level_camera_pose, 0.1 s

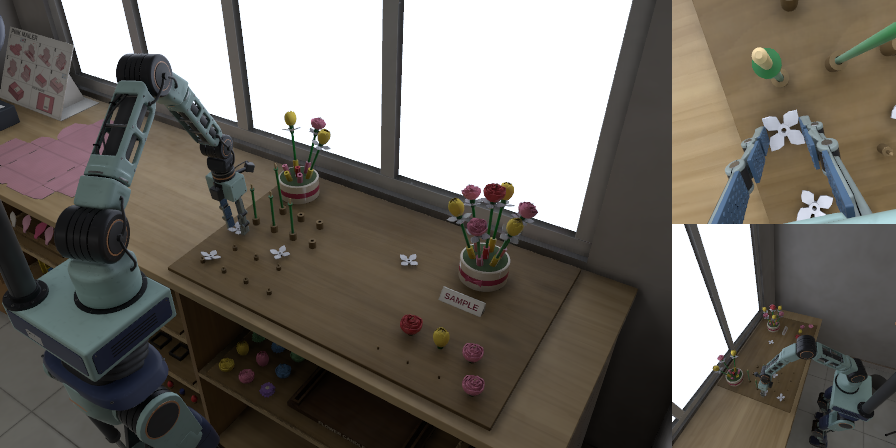R -325 1106 1498, 6 99 9, 82 0 -58, 44. Base. Camera 1152, -2 60 80, 100 3 0
R419777625506599509582500442044 B500500500

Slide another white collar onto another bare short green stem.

R419770625507599508579500439040
